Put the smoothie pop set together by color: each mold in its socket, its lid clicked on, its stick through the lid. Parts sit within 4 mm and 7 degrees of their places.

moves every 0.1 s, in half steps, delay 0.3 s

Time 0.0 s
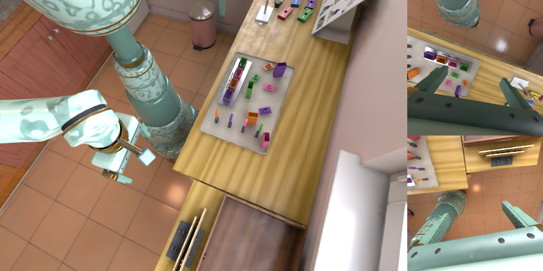C568 R451624287501600500473500404110e381549283 L511652454500600500528500596110e441605473

hold
B501497498
B502490494
B504480488
B505470483
B507462478
B508456475
B509453473
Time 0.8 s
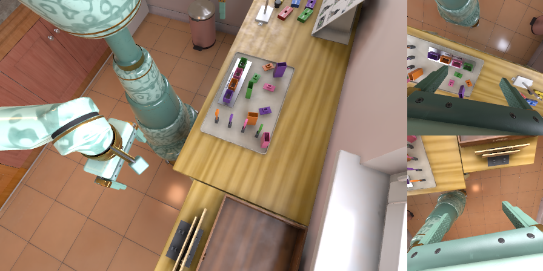C568 R448624284501600499471499404110e378549280 L512652450500600500530500595110e442605468

B508452473
B508454474
B507458476
B507465479
B505473484
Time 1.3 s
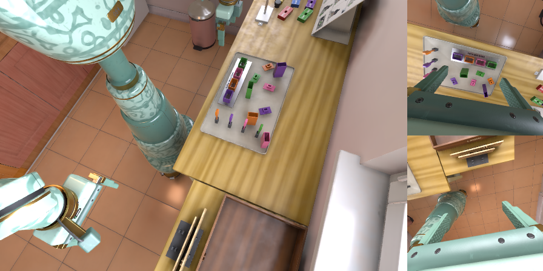C568 R433625256501600500463500407110e363549260 L511652416500600500538500592110e444605442

B503483490
B501492496
hold
hold
hold
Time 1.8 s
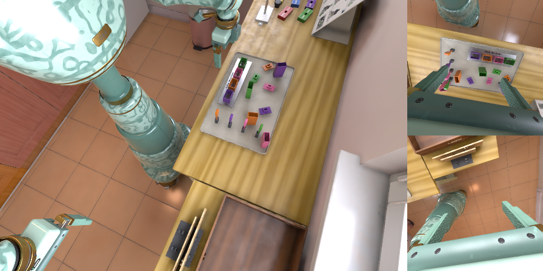C568 R419625236501600500456500410110e350549246 L508652390500600501545499589110e443605422

hold
hold
hold
hold
hold
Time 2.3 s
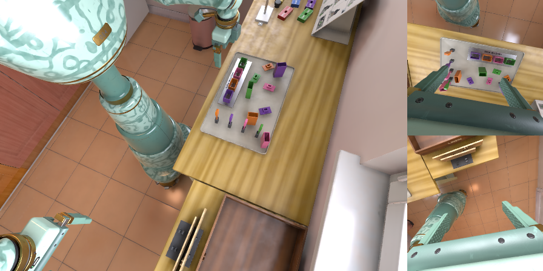C568 R419624237501600499456500410110e350549246 L508652391500600500545500589110e443605422

R500502500 L500502500
R500514500e503504497 L500512500e500514500
R500528500e504512493 L500528500e500530500
R500540500e504526493 L499542501e500542500
R500550500e503538497 L500550500e500544503
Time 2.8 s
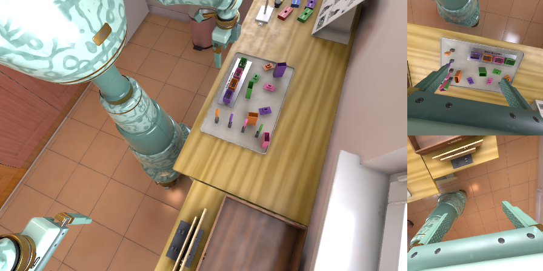C568 R419625237501600500456500410110e350549246 L508653391500600500545500589110e443605422

R499554501e504542499 L500554500e501544504
R500546500e503540497 L500548500e500544503
R500542500e503538497 L499544501e500544500
R500542500e501538499 L499542501e500544500
R500542500e501538499 L500542500e500542500
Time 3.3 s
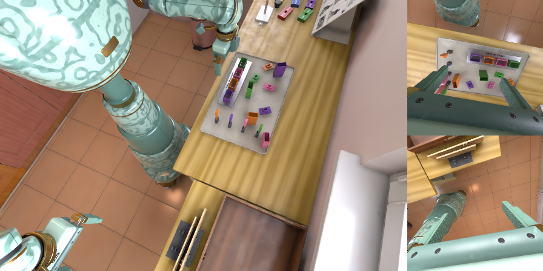C568 R419637237501600500456500410110e351557245 L508665391500600500545500589110e443614422

R500540500e501536499 L500540500e500542500
R499540501e501536499 L500540500e500542500
R500540500e501536499 L500540500e500542500
R500536500e503532497 L500538500e500542497
R500526500e501526496 L500528500e498542493
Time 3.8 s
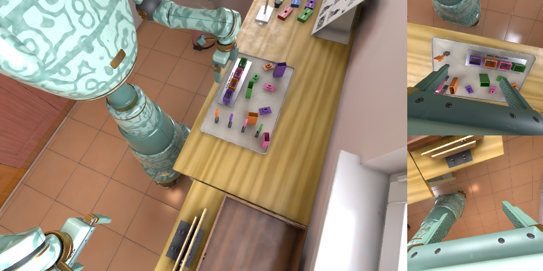C568 R419649237501600500456500410110e352567244 L508676391500600500545500589110e443626423

R500514500 Le497528494
L500502500
R499498501
hold
hold
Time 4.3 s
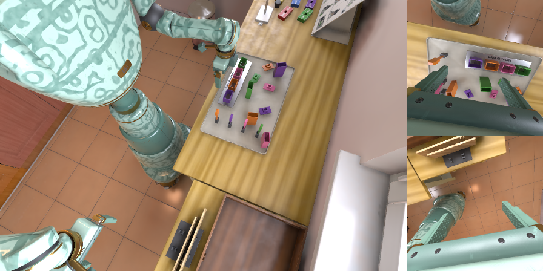C568 R419656237501600499456500410110e352574243 L508683391500600500545500589110e443636422

hold
R500504500 L499498501
R500514500e501512499 Le498512493
R499522501e501522499 Le497524486
R499530501e501528499 Le497532480
R500532500e501530499 L501498499e498534476
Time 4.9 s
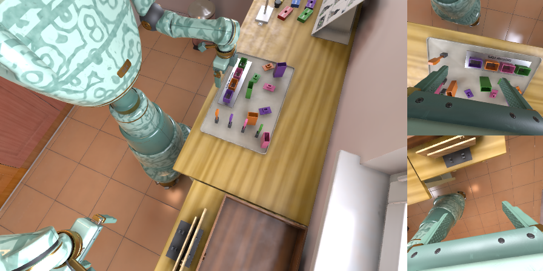C568 R419656237501600500456500410110e352574243 L508683391500600500545500589110e443636422

R500532500e501532499 Le500532475
R500528500e501528499 Le498528476
R500520500e501520499 L500500500e498520482
R500512500 Le500512489
hold
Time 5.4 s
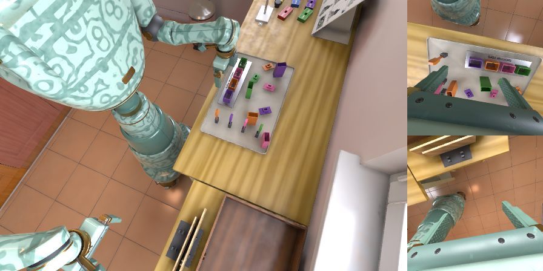C568 R419664237501600500456500410110e352582243 L508683391500600500545500589110e442644417

R499500501
hold
hold
hold
Le507502518
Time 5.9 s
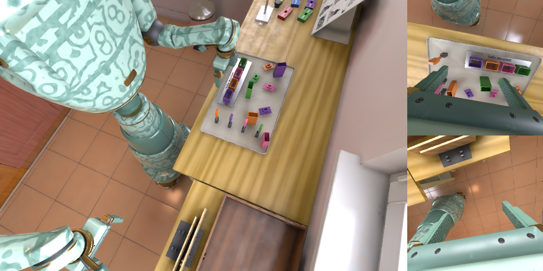C568 R419667237501600500456500410110e352584243 L508683391500600500545500589110e442647414

Le521502553
Le537498580
Le546490591
Le553480592
Le560470591
R500500500 L499502501e565460585
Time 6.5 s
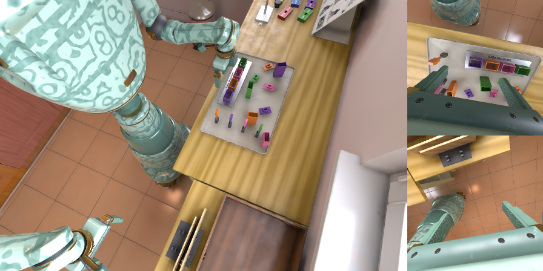C568 R419667237501600500456500410110e352584243 L508683391500600501545499589110e446647423

Le568454576
Le569448567
Le569442558
Le566438547
L501498501e562436537
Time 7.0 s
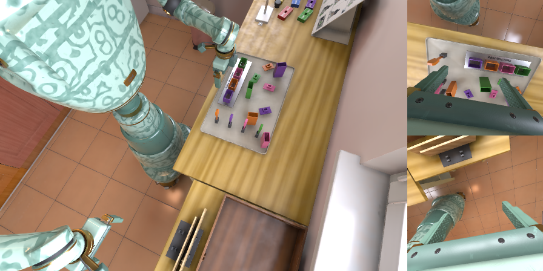C568 R419667237501600500456500410110e352584243 L508683391501600501545499589110e462639445

Le559436529
Le556436520
Le551438513
L499498501e548440508
L500500503e545442502
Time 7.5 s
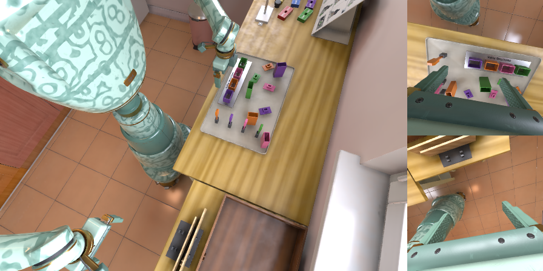C568 R419667237501600500456500410110e352584243 L508683391501600501545499589110e479623456

Le542444496
Le539444491
Le537444488
Le535444484
Le531450482
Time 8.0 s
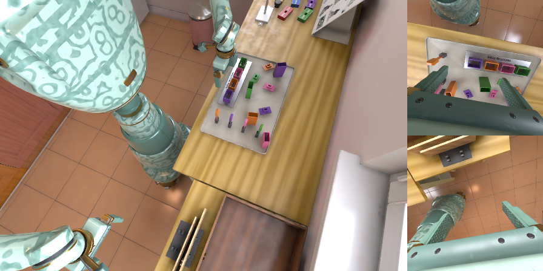C568 R419667237501600500456500410110e352584243 L508684391500600500545500589110e491607458

L500498503
hold
L499500501
hold
hold
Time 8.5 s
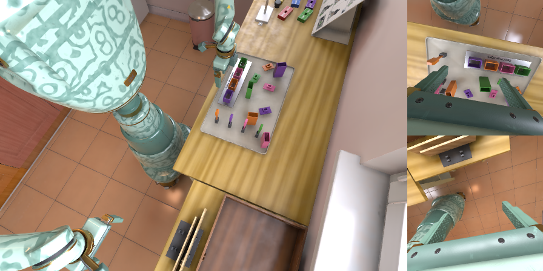C568 R419667237501600500456500410110e352584243 L508683391500600500545500590110e499595454

hold
R500502500
R500506500 L499498501
R499510501e501508499 Le506500500
R499514501e501512499 L500498500
R500516500e501516499 Le503508503
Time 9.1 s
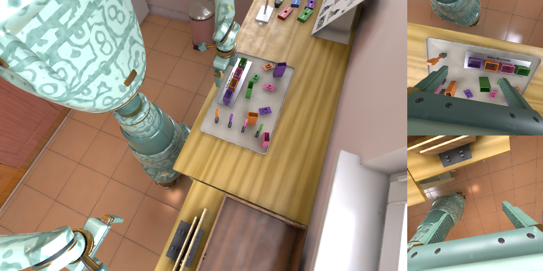C568 R419667237501600500456500410110e352584243 L508683391500600500545500589110e499595454

R501518499e501518499 Le501510504
R499524501e501522499 Le503514506
R500526500e501524499 Le504514507
R500528500e501526499 Le504516507
R500532500e501528499 L500498500e504518507
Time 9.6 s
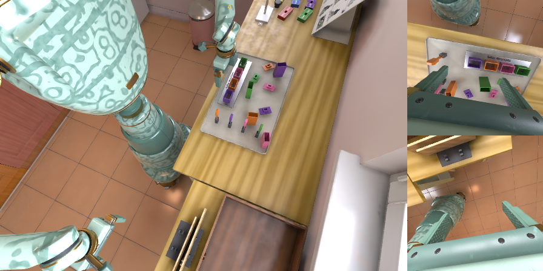C568 R419672237501600500456500410110e352588243 L508683391500600500545500589110e500596455

R500534500e503530497 Le503520508
R500536500e503532497 Le504520507
R499540501e503534497 Le504522507
R499542501e503536497 Le504524507
R500544500e503538497 Le504524507
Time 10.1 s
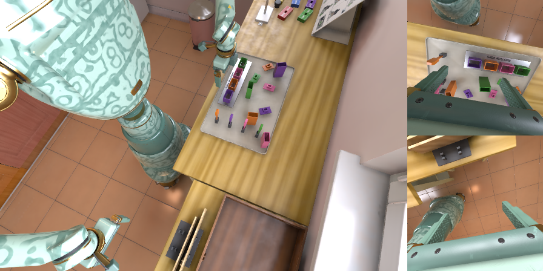C568 R419680237501600499456500410110e353595242 L508683391500600500545500589110e501601457

R500544500e504538496 Le506524506
R500544500e504536496 Le506524506
R500546500e504538496 Le506526506
R500546500e504538496 Le506528506
R499546501e506536497 Le506528506
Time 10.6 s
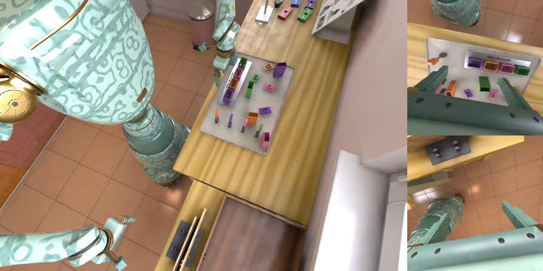C568 R419692237501600500456500410110e354605241 L508683391500600500545500589110e502607460

R499546501e507534496 Le507526504
R500546500e507534496 Le506526503
R500544500e507534496 Le506526503
R499542499e507532496 Le507526501
R497542500e508530494 Le507526501
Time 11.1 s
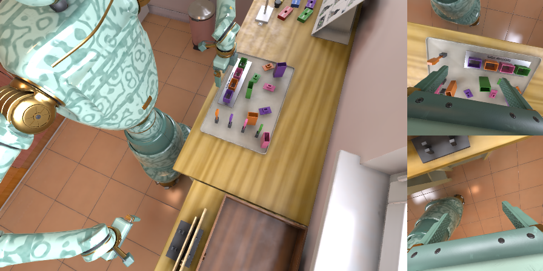C568 R419704237501600500456500410110e355615240 L508683391500600500545500589110e503614462

R500540500e508528494 Le507526501
R500538500e508526494 Le507524501
R500536500e508526494 Le507524501
R499534501e507524496 L500500500e507520498
R499530501e507520496 Le506520497
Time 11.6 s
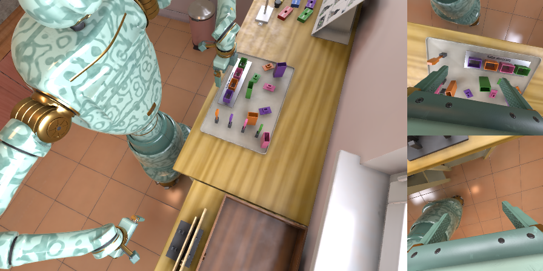C568 R419716237501600500456500410110e357623239 L508683391500600500545500589110e505620463

R500528500e507518496 Le506518497
R499526501e508516497 Le504514499
R500522500e507514496 L500502500e504512499
R499518499e506510497 Le504510499
R500514500e504508499 L499502501
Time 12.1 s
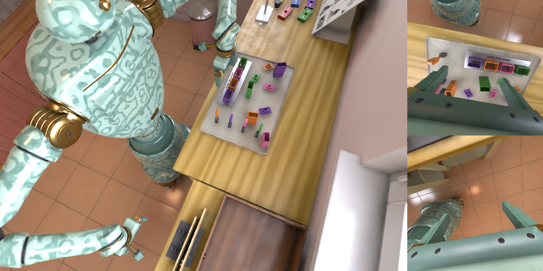C568 R419724237501600500456500410110e359629238 L508683391500600500545500589110e506626463

R500510500e504506499
R500506500e503504500
R499504501
hold
hold
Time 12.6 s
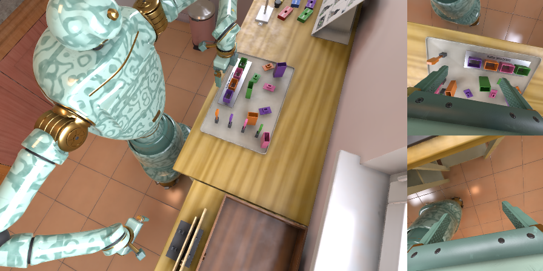C568 R420728237501600500456500410110e360631237 L508683391500600500545500589110e507628463

L511510486501496501488
L526520470501492501460
L543532452500490500460
L551538441499486499469
L554542435501484499500
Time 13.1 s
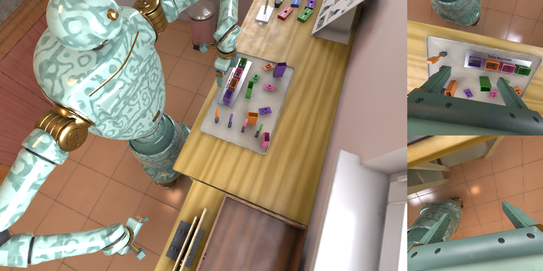C568 R419729237501600500456500410110e360632237 L510684389500600500543500590083e508629462

L555542434501484499500
L558542434499486499500
L558542434499486499500
L558540434499486499500
L557538435499486499500
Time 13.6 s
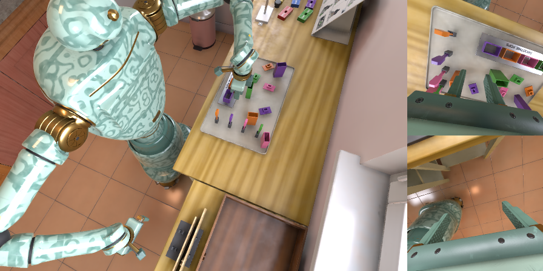C568 R419729237501600500456500410110e360632237 L522694375499600501532499595039e516633446

L544532448499488499500
L532524464499490499500
L518510481
L506502494
hold
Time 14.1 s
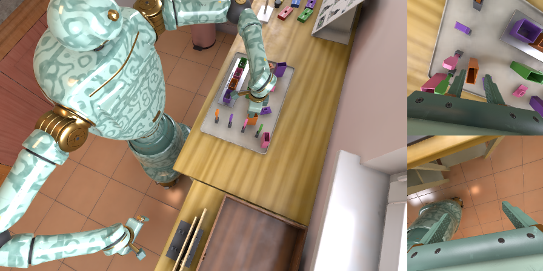C568 R419729237501600500456500410110e360632237 L537705357499600501520499598039e521639427

hold
L500528503497500497500
L499552504
L499546504
L500522503500500497500
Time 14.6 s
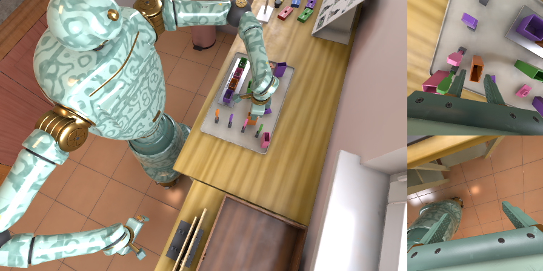C568 R419729237501600500456500410110e360632237 L539706356499600500518500598039e521640424

L500508500
hold
hold
L499498501500500500482
L499498501
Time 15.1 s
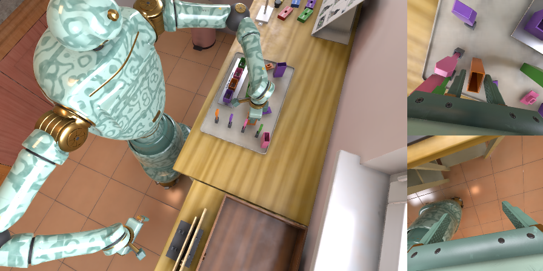C568 R419729237501600500456500410110e360632237 L539714356501600500518500598039e520645425

hold
hold
L500496500
L499484504500510500497
L496472510500522500500
L492468520499532501500
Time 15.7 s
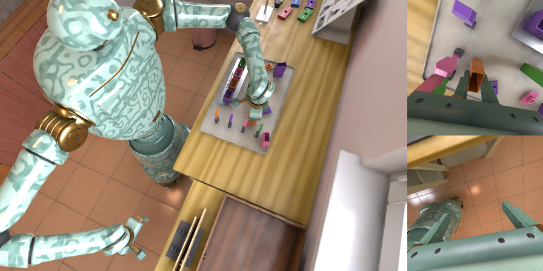C568 R419729237501600500456500410110e360632237 L539714356501600500518500598023e520645425

L489472528499536501500
L488476533500538500500
L487480534500538500500
L485484536501538501500
L485486538501538501500
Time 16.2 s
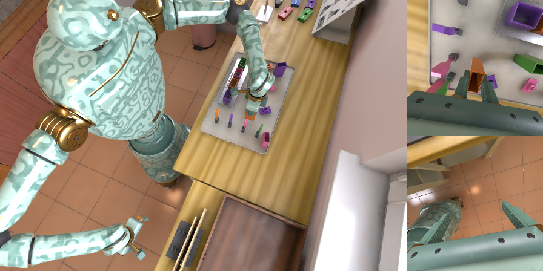C568 R419729237501600500456500410110e360632237 L537708361501600499542501591023e520642430

L485488538500538500500
L485488538500540500500
L485490538501540501500
L484490537501538501500
L485490538500538500500
